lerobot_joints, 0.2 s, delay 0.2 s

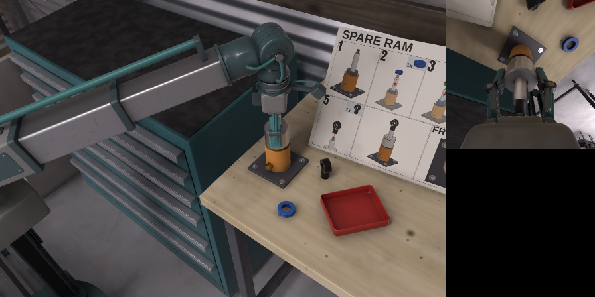R joints -54 100 184 185 0 -100 -160, 528 662 997, 0 0 -100, 55 -83 0, 56. Torso joints 597. Base. Camera 960 117 1646, -54 47 -70, 74 66 -13
{"j1.pos": -54.1, "j2.pos": 99.6, "j3.pos": 183.7, "j4.pos": 184.9, "j5.pos": 0.1, "j6.pos": -99.6, "j7.pos": -159.6, "grip.pos": 58, "t1.pos": 596.5, "forward.pos": 0.0, "left.pos": 0.0, "turn_left.pos": 0.0}

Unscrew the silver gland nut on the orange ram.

{"j1.pos": -54.1, "j2.pos": 99.6, "j3.pos": 183.6, "j4.pos": 184.9, "j5.pos": 0.1, "j6.pos": -99.6, "j7.pos": -168.6, "grip.pos": 69, "t1.pos": 596.5, "forward.pos": 0.1, "left.pos": 0.0, "turn_left.pos": 0.0}
